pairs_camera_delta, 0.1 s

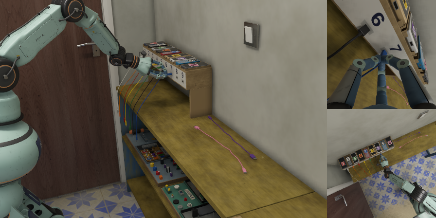R 5 -174 1823, 87 29 39, 43 -11 -89, 0, tips 0 -7 147, 4 2 145, -8 5 148. Base. Camera 1460, -5 -93 -37

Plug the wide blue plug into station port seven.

position x=+1 y=+2 z=+1 rotation rx=+0.1 ry=+0.0 rz=-0.1 grip=+4 thumb thumb_x=+0 thumb_y=-7 thumb_z=-1 index index_x=+7 index_y=+5 index_z=+1 middle middle_x=-3 middle_y=+1 middle_z=-2 | base forward=+0 left=+0 turn_left=+0.0
